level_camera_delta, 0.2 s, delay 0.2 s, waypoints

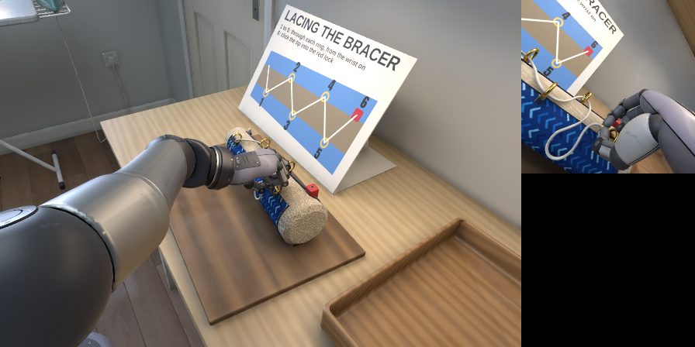R 32 404 461, 43 88 22, 85 -48 23, 0, tips 15 32 90, 16 45 91, 6 36 57, -9 35 50. Base. Camera 509, 1 63 77, 100 -1 0

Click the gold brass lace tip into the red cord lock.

R508499496502503500500t500502499i501497498m500500500r500499501 B500500500
